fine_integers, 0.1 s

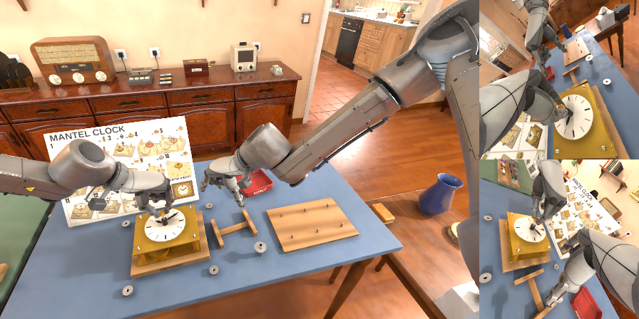R 587 -103 159, 3 3 -100, 72 70 4, 74, tips 9 -10 133, 17 112 134, 7 47 80, -11 43 71. L 589 58 147, 1 -3 -100, -25 97 -3, 1, tips 17 -38 134, 17 -63 135, 7 -48 67, -11 -46 60. Base. Camera 140 -25 636, 76 -23 -61, -28 -96 0
58689,-10285,15894,12139,28815,535,7368,872,-1029,13296,1654,11194,13437,697,4725,8020,-1065,4338,7108,58896,5806,14744,-4023,31078,-467,99,1655,-3839,13408,1705,-6273,13525,711,-4843,6721,-1067,-4632,5976,0,0,0

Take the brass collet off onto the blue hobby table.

58777,-9108,17289,12140,28815,537,6404,1072,-129,13396,1654,10594,13537,698,4727,8031,-1067,4303,7110,58989,7711,15349,-4019,31081,-474,0,1860,-5767,12701,2005,-4373,12725,707,-4851,6722,-1062,-4547,6035,-1,-1,-3
